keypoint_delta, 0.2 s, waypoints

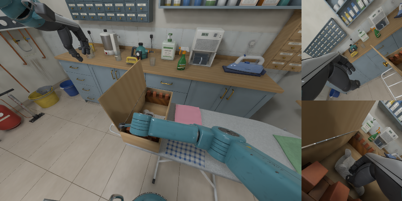R -13 480 305, 1 100 3, 30 -4 95, 0, tips 17 41 123, 20 55 125, 4 56 124. L -250 127 386, 3 98 21, -10 21 -97, 30, tips 15 -24 124, 21 -69 126, 4 -69 126. Base. Head 6 43. Camera 1396, 0 68 73, 100 0 0

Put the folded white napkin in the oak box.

R501502502498499496498500496t499502500i500498499m500501500 L500500500500501496500499504t500500500i500501500m500500500
